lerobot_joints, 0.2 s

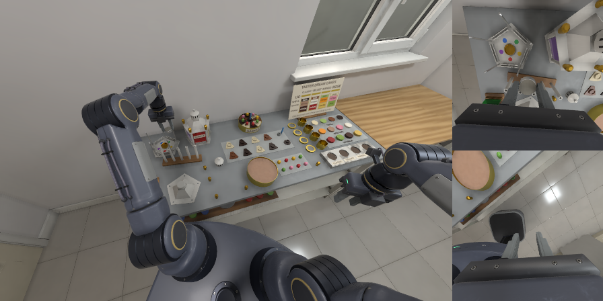R joints -27 -11 -29 118 -27 72 6, 301 -309 314, 0 0 -100, 0 -100 0, 35. L joints 22 42 -3 59 -17 72 7, 550 467 220, 0 0 -100, 45 -89 0, 37. Torso joints 560. Base. Head 14 52. Camera 45 18 787, 60 15 -79, 24 -97 0
{"right_j1.pos": -26.7, "right_j2.pos": -10.6, "right_j3.pos": -29.4, "right_j4.pos": 118.4, "right_j5.pos": -26.6, "right_j6.pos": 71.9, "right_j7.pos": 6.2, "right_grip.pos": 32, "left_j1.pos": 21.8, "left_j2.pos": 41.6, "left_j3.pos": -3.3, "left_j4.pos": 58.9, "left_j5.pos": -16.7, "left_j6.pos": 71.7, "left_j7.pos": 6.7, "left_grip.pos": 34, "t1.pos": 560.4, "forward.pos": 0.0, "left.pos": 0.0, "turn_left.pos": 0.0, "pan.pos": 13.8, "tilt.pos": 51.9}

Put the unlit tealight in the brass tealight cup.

{"right_j1.pos": -26.7, "right_j2.pos": -10.5, "right_j3.pos": -29.4, "right_j4.pos": 118.4, "right_j5.pos": -26.6, "right_j6.pos": 71.9, "right_j7.pos": 6.3, "right_grip.pos": 32, "left_j1.pos": 26.3, "left_j2.pos": 49.7, "left_j3.pos": -5.0, "left_j4.pos": 40.6, "left_j5.pos": -14.1, "left_j6.pos": 79.9, "left_j7.pos": 8.3, "left_grip.pos": 32, "t1.pos": 560.4, "forward.pos": -0.1, "left.pos": -0.1, "turn_left.pos": 0.0, "pan.pos": 13.8, "tilt.pos": 51.9}
